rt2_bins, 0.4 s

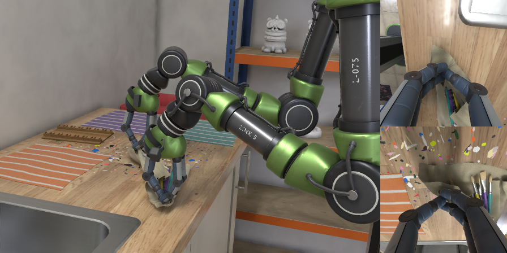R 538 -69 969, 3 16 -99, -100 -3 -3, 0, tips 0 -4 143, 12 3 147, -12 -2 145. L 385 132 937, -2 0 -100, 100 1 -2, 0, tips 0 6 146, 12 -1 146, -12 -4 147. Base. Camera 86 950 1330, 28 -92 -27, -95 -30 5

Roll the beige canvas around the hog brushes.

0 131 129 126 125 128 128 255 128 128 128 128 128 128 128 128 128 129 127 128 128 128 128 255 128 128 128 128 128 128 128 128 128 128 128 128
